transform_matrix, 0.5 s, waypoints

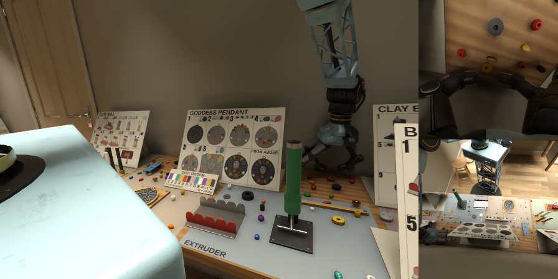R 890 89 816, 2 7 -100, -60 80 4, 31, tips 0 -29 158, 30 125 157, 0 26 160, -30 124 157. Camera 153 -163 1141, 59 77 -26, 78 -62 -8
matrix: -0.799 -0.601 0.016 0.890 -0.599 0.798 0.068 0.089 -0.054 0.045 -0.998 0.816; gripper: 0.031; thumb: 0.000 -0.029 0.158; index: 0.030 0.125 0.157; middle: 0.000 0.026 0.160; ring: -0.030 0.124 0.157

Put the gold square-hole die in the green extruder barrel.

matrix: -0.799 -0.601 0.016 0.890 -0.598 0.798 0.068 0.090 -0.054 0.045 -0.998 0.784; thumb: 0.000 -0.028 0.158; middle: 0.000 0.026 0.161
